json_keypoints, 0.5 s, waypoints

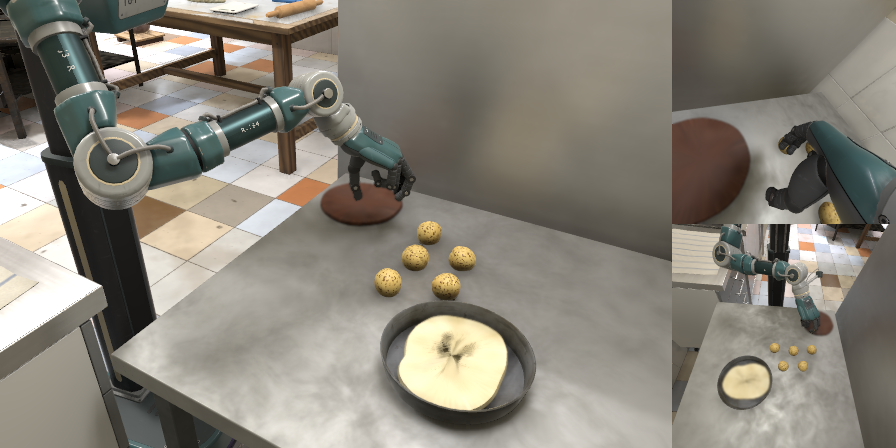R 533 29 88, 1 6 -100, 93 37 3, 56, tips 15 11 124, 24 82 125, 6 83 125, -10 40 66, -21 39 60. Camera 757 -825 573, -28 80 -53, 94 34 0
{"arm": {"points": [531.4, 22.5, 207.3, 497.3, 15.4, 86.4, 568.1, 43.3, 88.7], "thumb": [15.0, 11.4, 124.4], "index": [23.6, 82.2, 125.3], "middle": [6.3, 82.8, 125.3], "ring": [-9.6, 39.9, 65.9], "little": [-21.4, 39.0, 59.5]}}

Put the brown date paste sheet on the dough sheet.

{"arm": {"points": [472.5, 118.6, 201.2, 436.1, 106.5, 81.3, 503.7, 141.5, 81.4], "thumb": [14.9, 11.7, 124.3], "index": [24.1, 82.2, 125.7], "middle": [6.3, 82.6, 125.3], "ring": [-9.7, 39.9, 65.5], "little": [-21.3, 39.1, 59.6]}}
